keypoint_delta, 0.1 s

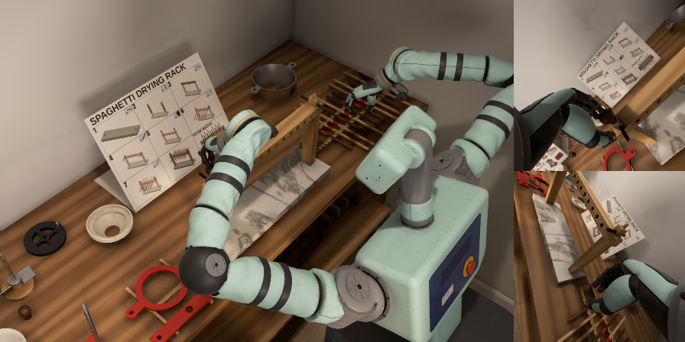R 298 1045 1242, 0 100 0, -98 0 19, 20, tips 12 23 105, 18 56 106, 4 56 106. L -81 925 908, -2 100 1, 75 2 -66, 34, tips 13 -16 104, 18 -62 105, 3 -62 105. Base. Camera 1250, 0 72 70, 100 -1 0

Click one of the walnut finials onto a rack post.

R499500500505499499496499501t500500500 L498507502507499493501502499t500503500i499495502m501496501 B500500500
